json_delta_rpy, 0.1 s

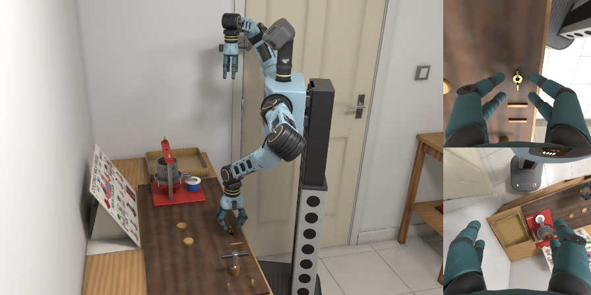R 281 -130 526, 0 0 -100, 0 100 0, 112, tips 19 -66 131, 19 66 131, -19 66 131, -19 -66 131. L 217 355 56, 1 0 -100, -94 -34 -1, 38, tips 19 27 131, 19 -27 131, -19 -27 131, -19 27 131. Base. Camera 87 1698 967, 11 -91 -40, -99 -13 1

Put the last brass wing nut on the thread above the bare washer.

{"left": {"grip": 0.35}}
